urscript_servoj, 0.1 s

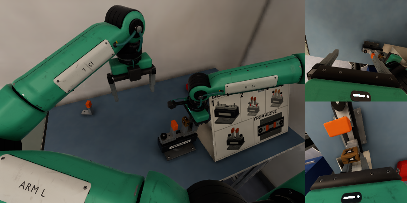R joints 101 -18 -109 78 -77 75 -22, 458 237 121, 3 -7 -100, 91 42 0, 24. L joints 131 86 -108 120 -76 107 -113, 410 456 317, 0 -1 -100, 50 -87 1, 110. Torso joints 673. Base. Camera 40 334 648, 71 12 -70, 15 -99 -2
servoj([1.7543, -0.3221, -1.8943, 1.3534, -1.3425, 1.3077, -0.3851]) # right
rq_move(199) # right
servoj([2.2814, 1.4939, -1.8882, 2.1029, -1.3179, 1.8747, -1.9805]) # left
rq_move(0) # left
set_torso([0.673])
set_base([0.000, 0.000, 0.0000])

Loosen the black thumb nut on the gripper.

servoj([1.7507, -0.3057, -1.8817, 1.3904, -1.3870, 1.2951, -0.8144]) # right
rq_move(255) # right
servoj([2.2822, 1.4942, -1.8876, 2.1042, -1.3173, 1.8754, -1.9792]) # left
set_base([0.000, 0.000, 0.0002])
